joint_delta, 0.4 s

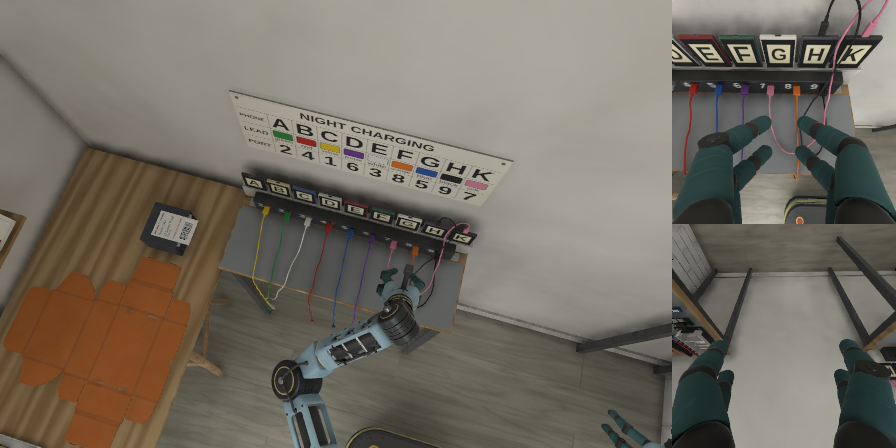R joints 26 76 22 132 -92 109 128, 391 -350 1056, 57 0 -82, 0 100 0, 112, tips 19 -66 131, 19 66 131, -19 66 131, -19 -66 131. L joints 69 40 -40 106 50 -104 132, 580 222 1008, 61 3 -79, 2 -100 -2, 26, tips 18 21 131, 19 -21 131, -19 -21 131, -19 21 131. Torso joints 568. Base. Camera 267 294 2227, 32 10 -94, 28 -96 0

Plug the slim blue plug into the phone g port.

R502503498499501499501500t500500500i500500500m500500500r500500500 L423645594575692418481499t500500500i500500500m500500500r500500500 B500500500
